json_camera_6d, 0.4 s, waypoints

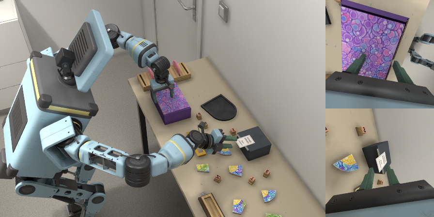R 306 151 1732, 86 7 50, 38 -75 -54, 34. L 3 -55 1973, 7 70 71, -94 29 -20, 78. Base. Camera 1455, -4 -70 -72
{"right": {"position": [0.306, 0.151, 1.732], "rotation": [-0.334, -0.653, 0.679, 0.376, -0.753, -0.540], "gripper": 0.034}, "left": {"position": [0.003, -0.055, 1.973], "rotation": [0.345, 0.653, -0.674, -0.936, 0.291, -0.197], "gripper": 0.078}, "base": [0.000, 0.000, 0.000]}

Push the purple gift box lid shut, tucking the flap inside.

{"right": {"position": [0.331, 0.150, 1.745], "rotation": [-0.342, -0.651, 0.678, 0.374, -0.756, -0.537], "gripper": 0.034}, "left": {"position": [0.009, -0.106, 1.957], "rotation": [0.352, 0.654, -0.670, -0.935, 0.276, -0.222], "gripper": 0.038}, "base": [0.000, 0.000, 0.000]}
